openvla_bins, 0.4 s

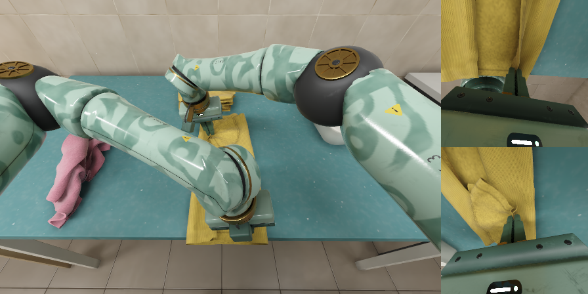R -34 -52 559, 20 51 84, -98 13 16, 2. L 58 172 370, 26 64 72, 97 -17 -20, 3. Base. Head 0 49. Camera 418, 0 -66 -75

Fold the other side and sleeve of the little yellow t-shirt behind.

128 128 128 128 128 128 0 128 128 128 128 128 128 1 111 128 128 128 128
